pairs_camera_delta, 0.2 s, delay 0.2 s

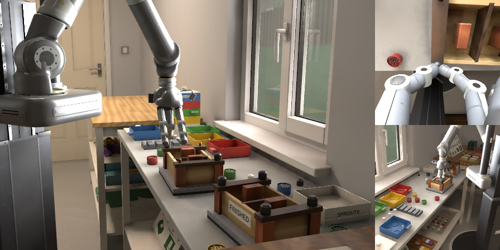R -68 40 1314, 1 98 18, 24 17 -96, 0, tips 0 -9 174, 30 121 161, 0 11 177, -30 118 163. Base. Camera 1176, 0 -98 -18

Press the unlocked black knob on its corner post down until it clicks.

position x=-1 y=-1 z=-1 rotation rx=-0.4 ry=-0.2 rz=+0.3 thumb thumb_x=+0 thumb_y=+1 thumb_z=+0 index index_x=+0 index_y=+1 index_z=-1 middle middle_x=+0 middle_y=-6 middle_z=-1 ring ring_x=+0 ring_y=+2 ring_z=-2 | base forward=+0 left=+0 turn_left=+0.0
